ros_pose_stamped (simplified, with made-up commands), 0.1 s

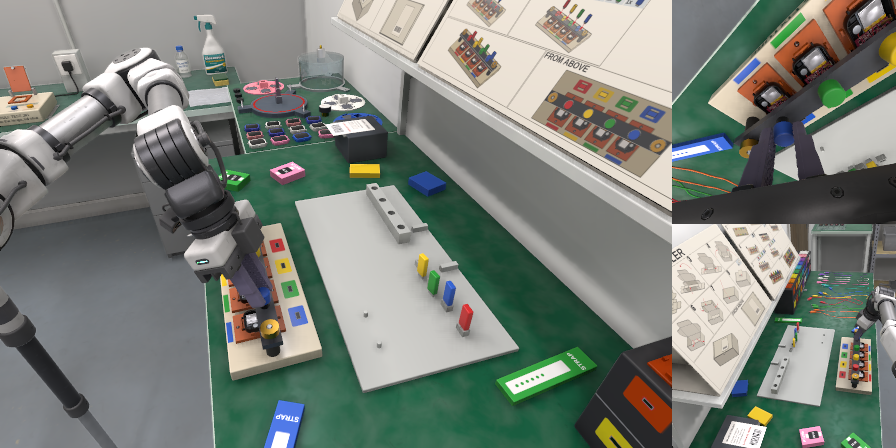R 612 -142 87, 30 -17 -94, 49 87 0, 20. Base. Camera 601 -566 506, 23 77 -59, 95 -30 -2
pose: {position: {x: 0.6118, y: -0.1416, z: 0.0873}, orientation: {x: 0.247, y: 0.953, z: -0.043, w: 0.170}}
gripper: {position: 0.0202}
base: {forward: 0.0000, left: 0.0000, turn_left: 0.000}

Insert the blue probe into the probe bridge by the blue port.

pose: {position: {x: 0.6118, y: -0.1416, z: 0.0773}, orientation: {x: 0.247, y: 0.953, z: -0.043, w: 0.171}}
gripper: {position: 0.0162}
